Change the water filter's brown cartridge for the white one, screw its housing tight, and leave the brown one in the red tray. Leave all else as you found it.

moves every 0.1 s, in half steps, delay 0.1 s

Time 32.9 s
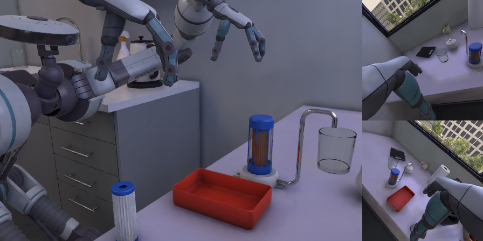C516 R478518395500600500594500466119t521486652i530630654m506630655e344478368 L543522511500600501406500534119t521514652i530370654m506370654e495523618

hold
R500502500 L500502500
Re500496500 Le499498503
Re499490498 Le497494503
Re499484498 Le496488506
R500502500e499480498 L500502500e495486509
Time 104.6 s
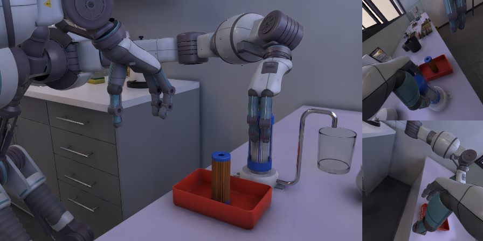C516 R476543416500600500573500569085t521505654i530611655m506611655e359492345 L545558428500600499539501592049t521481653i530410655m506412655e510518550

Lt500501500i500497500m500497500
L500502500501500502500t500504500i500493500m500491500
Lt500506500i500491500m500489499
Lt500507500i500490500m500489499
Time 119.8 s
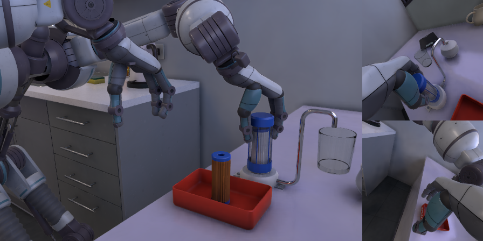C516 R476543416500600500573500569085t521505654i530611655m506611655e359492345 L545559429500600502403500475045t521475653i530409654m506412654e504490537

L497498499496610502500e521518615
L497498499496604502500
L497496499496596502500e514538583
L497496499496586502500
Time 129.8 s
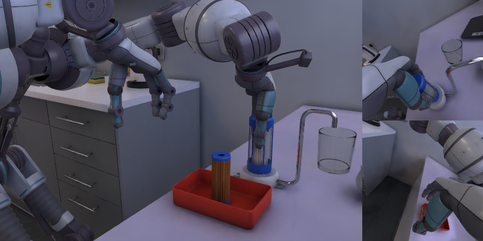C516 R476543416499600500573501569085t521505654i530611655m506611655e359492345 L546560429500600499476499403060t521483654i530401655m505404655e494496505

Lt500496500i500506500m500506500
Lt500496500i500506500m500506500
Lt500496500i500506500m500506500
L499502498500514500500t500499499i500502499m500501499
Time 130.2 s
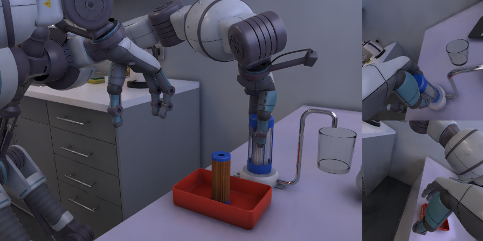C516 R476543416500600500573500569085t521505654i530611655m506611655e359492345 L545560429500600500481500402049t521479654i530408655m505411655e493496503

L499502498500538500500t501484498i499510498m501505498e520502533
L499500498500566500500t502471493i499519495m501510496e522474558
L502500499498592501500t503463490i499526493m501514495e522446580
L500500500498606501500
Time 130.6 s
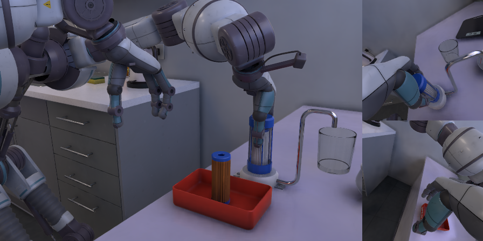C516 R476543416500600500573500569085t521505654i530611655m506611655e359492345 L545560429500600501457500410045t521476653i530409655m506412654e495494509

L500498500498610501500t504464490i500527493m501515496
L499498498498612501500
L497498499497612499500
L497498499496610500500e527510621
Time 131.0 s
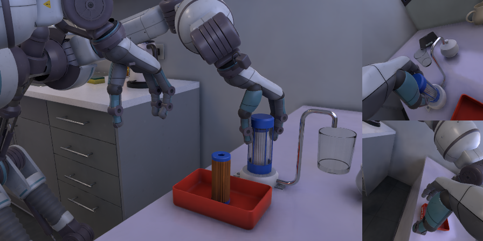C516 R476543416500600500573500569085t521505654i530611655m506611655e359492345 L546560429500600501406500466044t521476653i530410655m505412655e501486531

L497498499496608502500
L497498499496604502500e519530600
L497498499496596502500
L497496499496586502500
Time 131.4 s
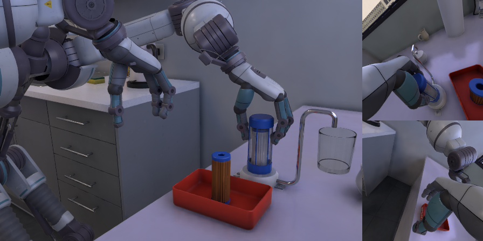C516 R477543416500600500573500569085t521505654i530611655m506611655e359492345 L546560429500600502409500541044t521476653i531409655m505412655e506490553

L497496499496578502500e512546545
L497496499496574502500
L498496501499570503500
L498496501499568503500
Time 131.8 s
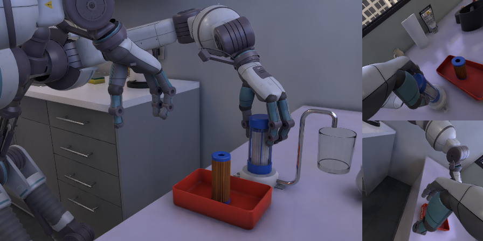C516 R477543416500600500573500569085t521505654i530611655m506611655e359492345 L546561429501600501448500585044t520476653i531409655m505412655e508499563

L498498501499568503500e509558490
L498498501499572503500
L498498501500576500500
L498498501500572500500t503481496i499514497m500508497e502544447
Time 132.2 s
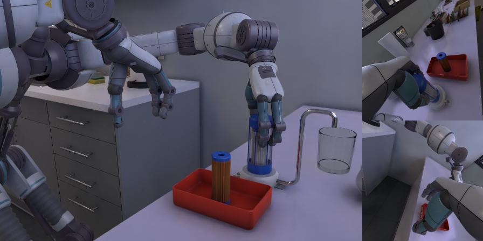C516 R477543416500600500573500569085t521505654i530611655m506611655e359492345 L546560429500600500495500600044t520476653i531410655m505412655e510511561

L498498501500562500500t500501500i500501500m500501500
L498498501501542502500i500499500m500499500
L499498503501520502500
Lt500499500i500499500m500499500
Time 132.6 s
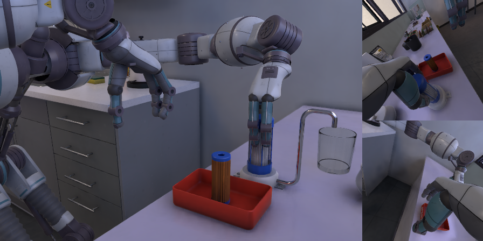C516 R476543416500600500573500569085t521505654i530611655m506611655e359492345 L545560428500600500538500592048t520478653i530408655m505411655e510519551

Lt500500499m500499500
Lt500504500i500496500m501495500
L498500501502496499500t501507500i500492499m501490499
L500500500502480499500t501508500i500490499m501487498
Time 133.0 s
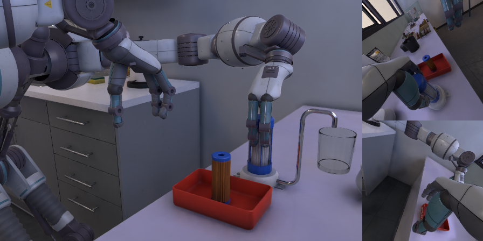C516 R476543416500600500573500569085t521505654i530611655m506611655e359492345 L545560429499600500540500591052t520479653i530406655m505408655e510519550

L500500500500462500500t501507500i499491500m500490499e500480543
L501498502500442500500i499496500m500495500
L499498503499428498500
L497498499497424499500i500501500e494444550
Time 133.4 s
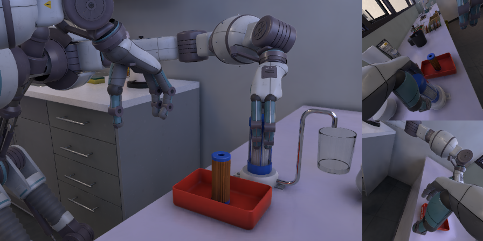C516 R476543416500600500573500569085t521505654i530611655m506611655e359492345 L545560429499600501516499599072t521488653i530395655m506395654e511515556

L497498499497426499500m500501500
L499498498498430501500e488428518
L497502499500430500500
L499500498500428500500
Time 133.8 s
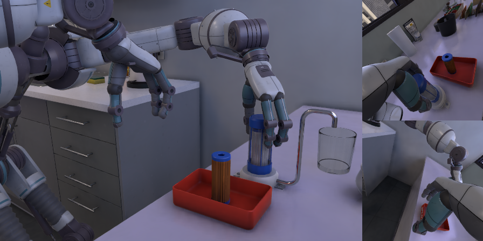C516 R476543416500600500573500569085t521505654i530611655m506611655e359492345 L545560429499600500464499593073t521489653i530396655m506396654e509503563

L497500499499426498500
L500500500502420499500e494478464
L499500498502412499500
L499504498502400499500
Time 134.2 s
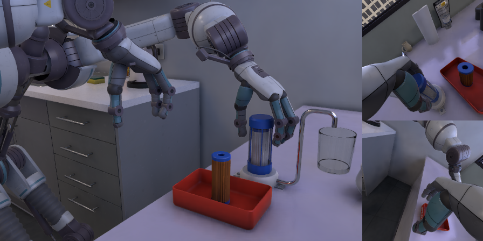C516 R476543416500600500573500569085t521505654i530611655m506611655e359492345 L545560429499600500421499561073t521489653i530396655m506396654e507493559

L500500496504394498500e483472399
L499500498504390498500
L499500498504390498500e476494378
L499502498504390500500e468494373
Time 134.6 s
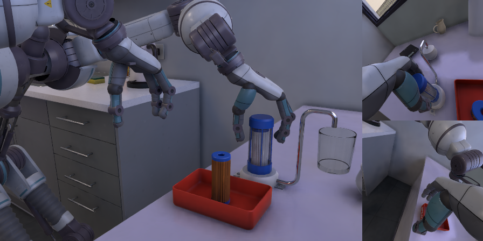C516 R476543416500600500573500569085t521505654i530611655m506611655e359492345 L545560429499600498402499482073t521489653i530396655m506396654e503490535

L499502498504390500500t500498500i500502500m500502500e465506372
L499500498504388500500t500494500i500505500m500505500e464522379
L500502500504392500500m500505500
L498502501504410500500t500495500i500505500m500505500
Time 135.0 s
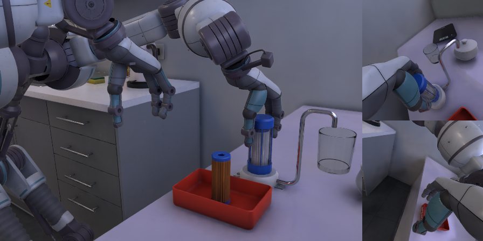C516 R476543416500600500573500569085t521505654i530611655m506611655e359492345 L546560429500600499444499417066t521485653i530399655m506399654e497494512

L498504501503434501500t500496500i500505500m500505500e471516430
L498500501503462501500t500496500i500505500m500505500
Lt500496500i500505500m500505500
Lt500496500i500505500m500505500
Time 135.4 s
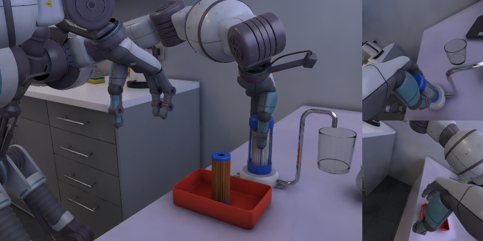C516 R477543416500600500573500569085t521505654i530611655m506611655e359491345 L546560429500600500481500402056t522481653i530404655m506405654e493496504

Lt500496500i500505500m500505500
L500502500500504500500t500501500i500501500m500505500
L499502498500524500500m500505500e512500523
L499500498500548500500t500499500i500502500m500499500
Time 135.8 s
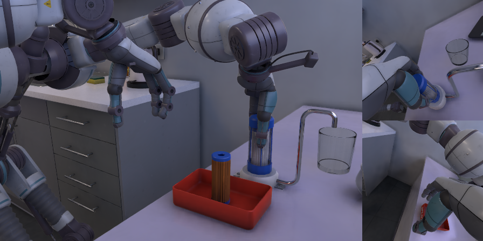C516 R476543416500600500573500569085t521505654i530611655m506611655e359492345 L545560429500600500481500402049t522479653i530408655m506411654e493496503

L502500499500578500500t501485498i500511498m500504498e522462569
L501498497498600501500t502471494i500520496m500508497e523444588
L500500500498610501500t503463490i500526493m501513496
L498498501497610499500t504465490
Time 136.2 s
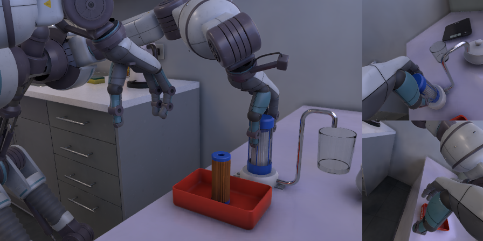C516 R476543416500600500573500569085t521505654i530611655m506611655e359492345 L545560429500600501435500424046t521476653i530409655m505411654e497490516

L500498500497610499500t504464490i499527493m501514496
L498498501498610501500
L497498499496610502500e527518619
L497498499496608502500
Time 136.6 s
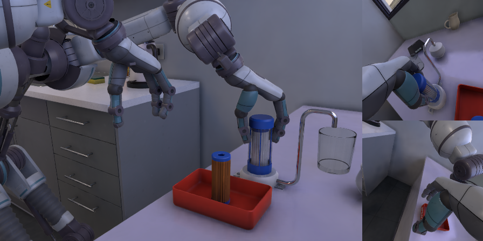C516 R476543416500600500573500569085t521505654i530611655m506611655e359492345 L546561429500600502400500493044t522475653i530409655m506412654e503487539

L498496501496600502500e518534596
L498496501496592502500
L497496499496584502500e512540556
L497496499496578502500
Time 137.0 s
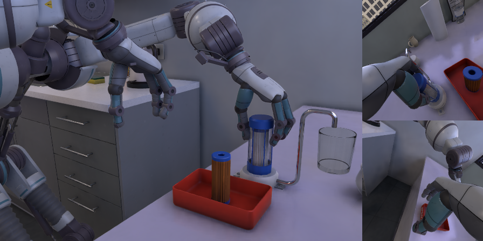C516 R477543416500600500573500569085t521505654i530611655m506611655e359492345 L546561429501600502421500561044t524475653i530408655m505412654e507493558

L497496499497572503500
L496498500500492500500t494465489i501528492m501511496
R497498499 Lt487466490i502530492
hold
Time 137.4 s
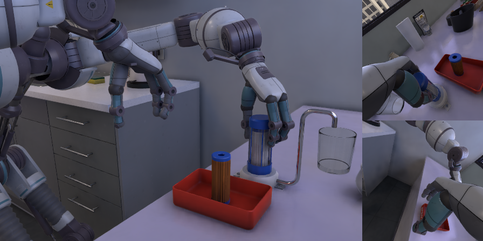C516 R477543417499600500573501569085t521505654i530611655m506611655e359492345 L547561430500600501447499585042t534474653i528407655m505415654e508500563

hold
Lt492466489i500529492m502512496
hold
L497498499500510500500
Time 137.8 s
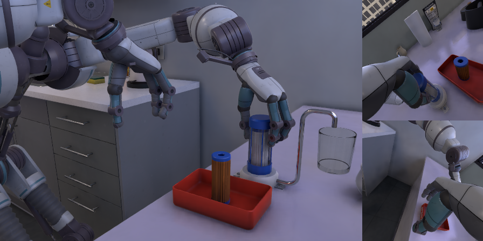C516 R477543416500600500573500569085t521505654i530611655m506611655e359492345 L546561429502600502437500578043t527474653i529408655m505413654e508497562

L499498498500520500500
L499498498498526501500t490465489
L498500501500496500500
Lt486465489
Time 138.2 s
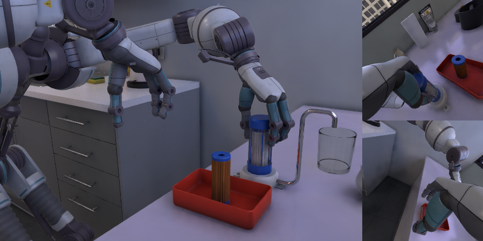C516 R477543416500600500573500569085t521505654i530611655m506611655e359492345 L546561429502600501444500583043t530474653i528408655m505414654e508498562

hold
hold
Lt488465489
Lt495475494i501522495m502509497
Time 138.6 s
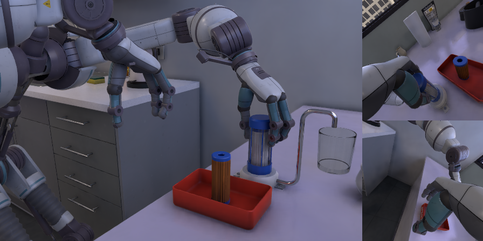C516 R476543416500600500573500569085t521505654i530611655m506611655e359492345 L546561429503600502438500578043t527474653i529408655m505413654e508497562

L500500500500502500500t496491498i500508499m501503499
Lt499500500i499500500m500499500
L498500501500502500500t499500500i500499500
Lt499500500i500499500m500499500
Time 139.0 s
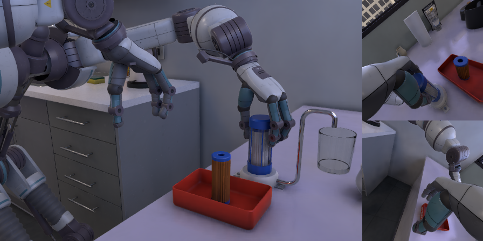C516 R476543416500600500573500569085t521505654i530611655m506611655e359492345 L546561429502600502438500578047t528476653i528406655m505412655e508497562

Lt499500500m500499500
L500496500t499503500i500498500m500497500
L500482500t497506500i500495500m500491500
L500462500498500501500t495509500i501491499m501488499e495480504
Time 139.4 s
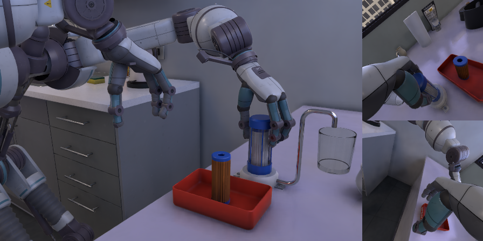C516 R476543416500600500573500569085t521505654i530611655m506611655e359492345 L546561429502600502438500579050t528477653i529404655m505410655e508497562

L500434500t496509500i501491500m501489500e491468506
L501412502499500503500t497509500i501491500m501490500e490462502
L495400504499500503500e488458503
L485396506497500503500t499501500i500501500m500499500e487458510
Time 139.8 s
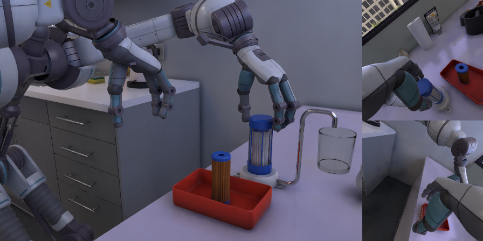C516 R476543416500600500573500569085t521505654i530611655m506611655e359491345 L546546430501600501438500579075t523489653i530392655m506395655e506490563

L457414517t499502500i500500499m500499500e486458523
L431438528t499505500i500496500m500495500e485462538
L416464532t499509500i500491500m500491500e486468545
L417484534t500510500i500490500m500490500e489480541
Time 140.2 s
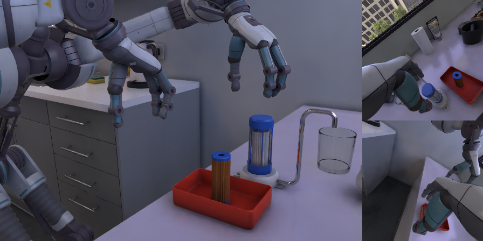C516 R476543416500600500573500569085t521505654i530611655m506611655e359492345 L538531432500600499438501579080t522492653i530391655m506392655e504483567

L433494525i500494500e491484530
L455496516e493488520
L477498507t500501500
hold
